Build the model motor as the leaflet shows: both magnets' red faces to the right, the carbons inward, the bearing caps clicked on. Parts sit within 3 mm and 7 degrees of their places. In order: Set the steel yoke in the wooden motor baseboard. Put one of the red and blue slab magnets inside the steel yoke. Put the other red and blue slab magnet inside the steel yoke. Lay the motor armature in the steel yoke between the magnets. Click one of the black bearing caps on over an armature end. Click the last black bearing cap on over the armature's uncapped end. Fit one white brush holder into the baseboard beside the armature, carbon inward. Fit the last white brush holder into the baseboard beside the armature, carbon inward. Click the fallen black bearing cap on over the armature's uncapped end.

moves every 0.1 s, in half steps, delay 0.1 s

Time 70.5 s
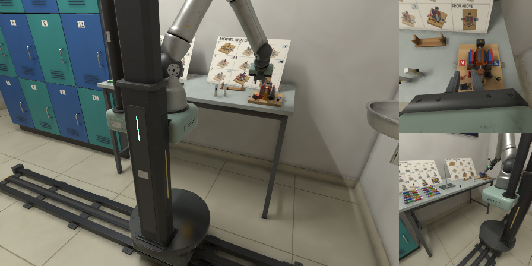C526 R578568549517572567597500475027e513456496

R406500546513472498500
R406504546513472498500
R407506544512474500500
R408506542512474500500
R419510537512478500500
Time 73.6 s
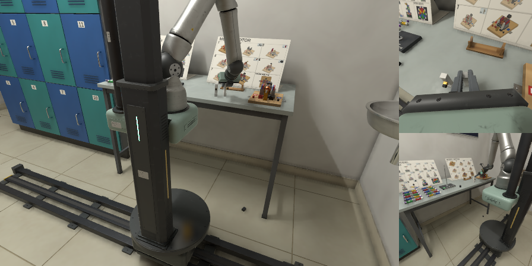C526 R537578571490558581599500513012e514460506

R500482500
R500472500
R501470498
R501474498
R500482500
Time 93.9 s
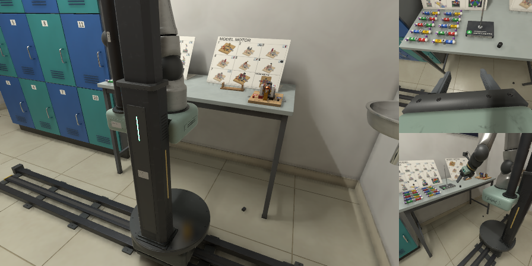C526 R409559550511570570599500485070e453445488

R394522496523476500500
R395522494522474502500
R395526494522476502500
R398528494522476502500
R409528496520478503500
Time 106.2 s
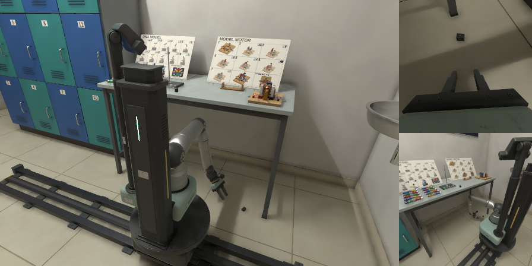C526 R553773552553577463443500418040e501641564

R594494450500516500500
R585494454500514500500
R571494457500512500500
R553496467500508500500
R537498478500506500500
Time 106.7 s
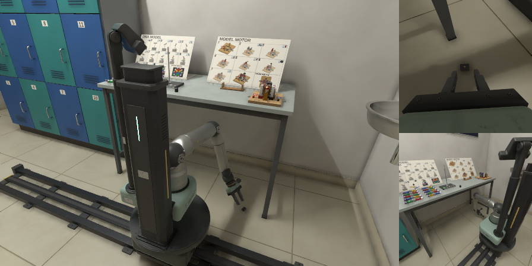C526 R577772538547577456432499427040e522642554

R519498488
hold
hold
hold
R498514499
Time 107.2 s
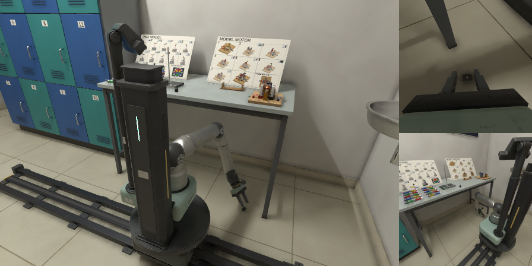C526 R582772535545577455430499429040e526642551

R499530497499500497500
R498534496
R499532497
R499524497500498500500
R498516499
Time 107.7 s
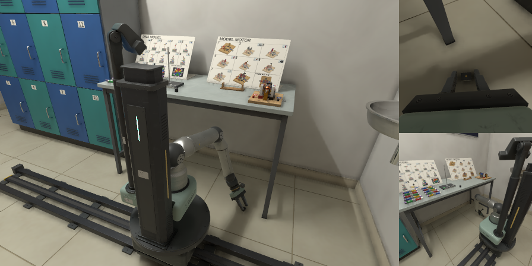C526 R582779534546576454430500429040e525649551

R500510500
hold
hold
R500500500500500500460
hold
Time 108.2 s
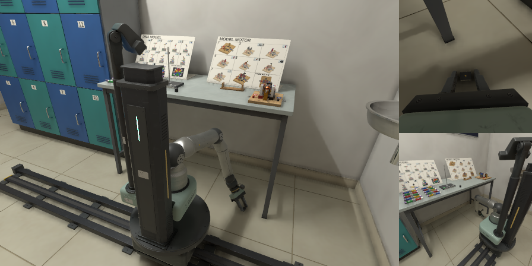C526 R582781534547576455430500428040e525651551

hold
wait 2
R500494500
R500486500
R500476500
R500470500
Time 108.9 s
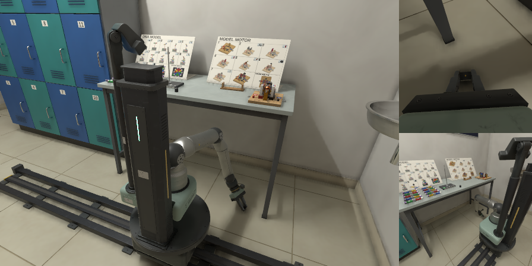C526 R582779534547576455430500428027e525650551

R500472500
R500476500
R500486500
hold
hold
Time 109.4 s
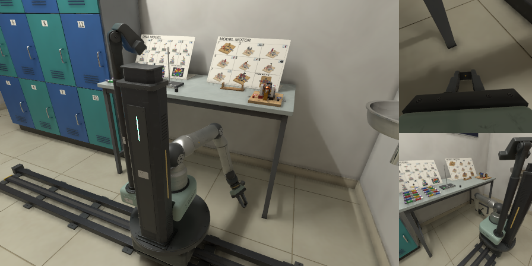C526 R582773534547576455430500428027e524643552

hold
R501500494e508500495
R506496478498502499500e516494489
R513492459498506499500e529490480
R520488442500508500500e535482474
R521484424500508500500e545478464
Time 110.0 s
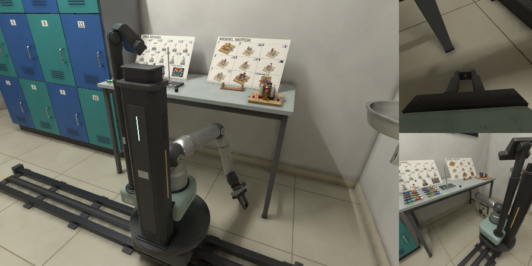C526 R583772529546575453429500430027e528642550

R522482410498508499500e557476453
R522480403498510499500
R521478400499510497500
R517476400497510498500e577468409
R514476401497508498500e600460371
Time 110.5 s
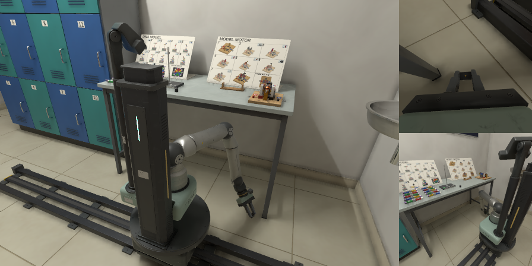C526 R589767505543575449423500436027e538636540

R516472404499506497500e575466386
R511474410498506499500e554468397
R508474411498506499500e547472393
R506474414498506499500e538478396
R504474420498504499500e530476398
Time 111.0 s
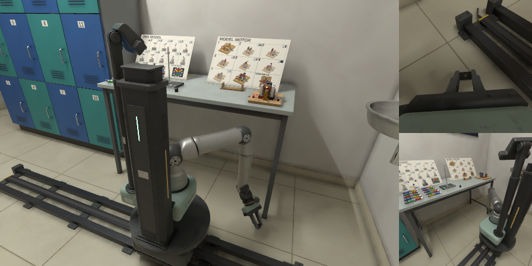C526 R592760478540573445419500441027e558627508

R504474425498504499500e522478399
R502474431e514480408
R500476439498502499500e508482418
R499478448497502498500e505488428
R501480456e501486442
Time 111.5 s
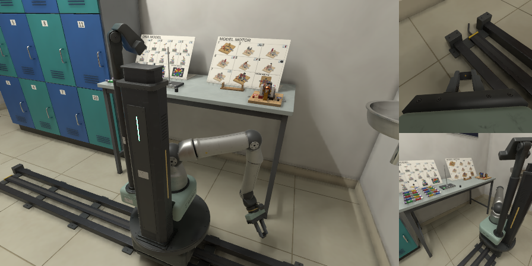C526 R593753458539572442417500444027e564621482

R499484467e498486457
R499490478e499492476
R500496488e499498486
hold
hold
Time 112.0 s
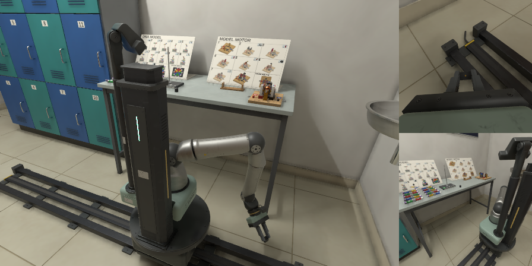C526 R593749450539571441417500444027e564618471

R508476502505496503500
R515450502510488506500
R517426503515482509500
R515410507518478513500
R512400512519474514500e442382464
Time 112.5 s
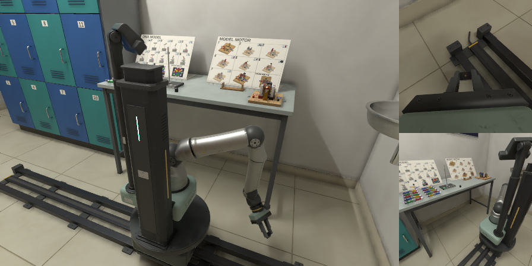C526 R595739451540576450422500438027e560606468

R505398515520472513500
R502398520520472510500
R502396523519472507500
R503396525517470506500
R506398529516468505500
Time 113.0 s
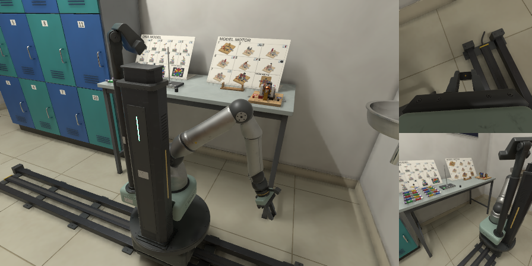C526 R597711456542587476440506420027e541575462

R511400532513468501500
R515398533513468498500
R518398535512468496500
R521398534510468495500
R521400531506468494500
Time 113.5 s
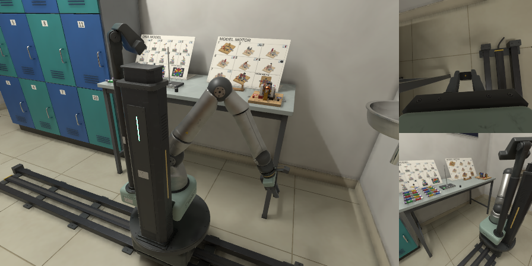C526 R600682464546589501468517407027e520557472

R522398532504468493500
R523398531505468491500
R522398530504470490500
R518398528502470489500
R515396528500470488500
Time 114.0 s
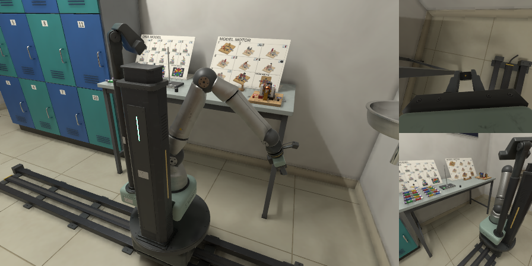C526 R606653473549585519499523403027e506550475

R514396527497472489500
R509396527497472489500
R506394525497472489500
R502394523496472488500
R498396522496472488500
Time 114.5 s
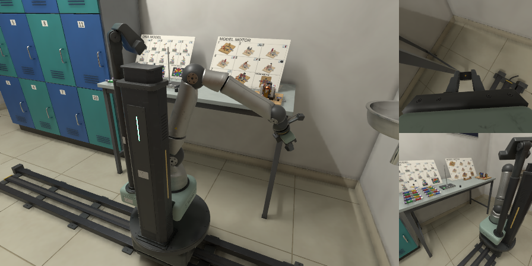C526 R609624480551580531528519406027e495546474

R494394522494472487500
R489396521493474489500
R484396518493474489500
R478396517491474488500
R473398517491474488500
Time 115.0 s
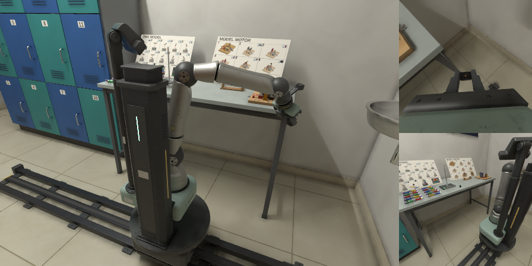C526 R606595486550577539553509416027e487544474

R469402523494474491500
R467406534496474495500
R469420558498472499500
R472438579500472500500
R476458596500474500500
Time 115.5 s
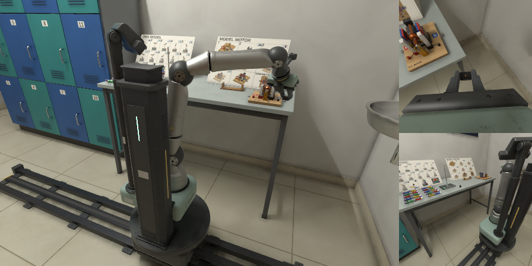C526 R598568495545576547573500432027e484544474

R479472602500476500500
R482484606502476501500
R484494605502476501500
R486510607499474502500
R487522602500474500500e531508514
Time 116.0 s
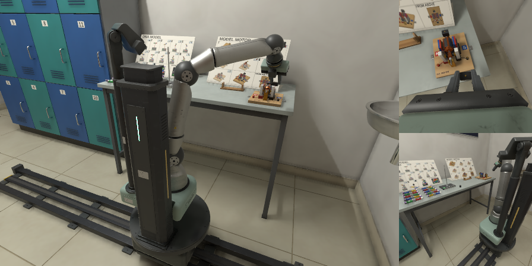C526 R592561523532576556587500451027e489545478

R493534580500482500500
R497540555
R498540534
R498532511
R499518502
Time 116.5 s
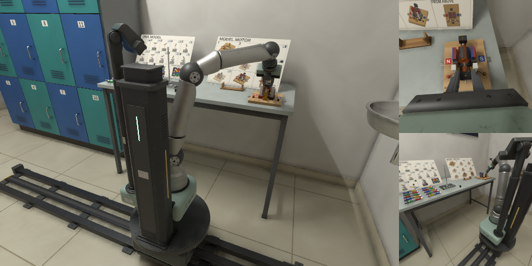C526 R590570543524577560593500463027e493546481

R500506500
hold
hold
R499500497
R499502497500498500500
R499502497
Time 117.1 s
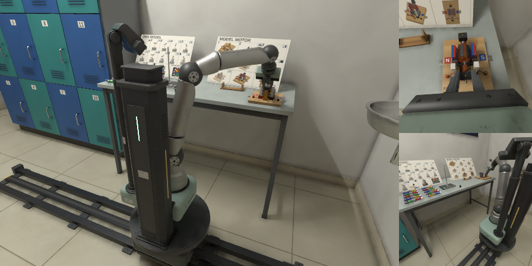C526 R590572543524577560593500463027e492546481

R500504500
R500504500
hold
R500504500
R500506500
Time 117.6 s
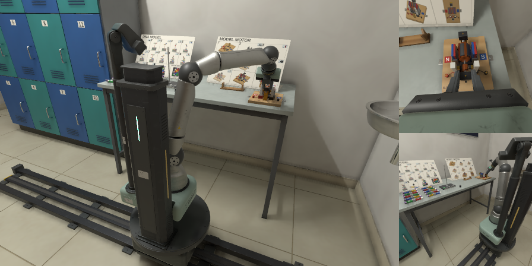C526 R590573543523577560593500464027e492546480

R500506500
R500510500
R500514500499500502500
R500518500
R500520500495500504500
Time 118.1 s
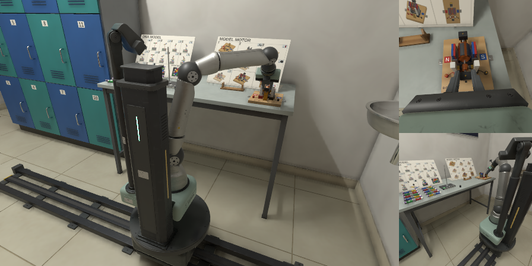C526 R590574543524576561593500464027e491545480

R500524500
hold
hold
R502514501498500503500
R502506501
R502502501499500502500
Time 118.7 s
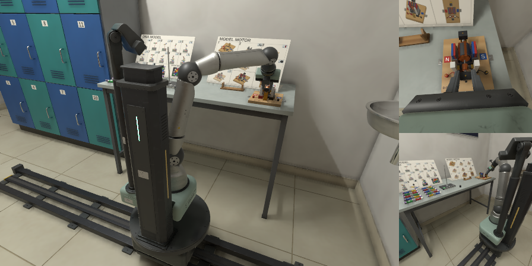C526 R590574543524576560593500463027e491546480

R500500500500500500510
R500500500500500500508
hold
hold
hold
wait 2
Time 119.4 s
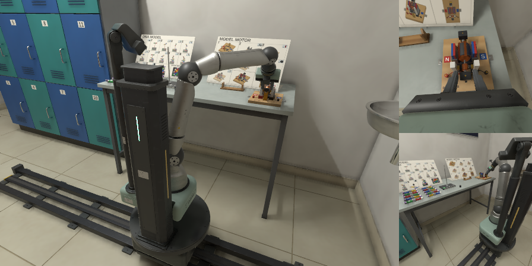C526 R590574543524576560593500463035e491546480

hold
R500480500
R500458500500500500535
R498440492
R494428482
R491416476
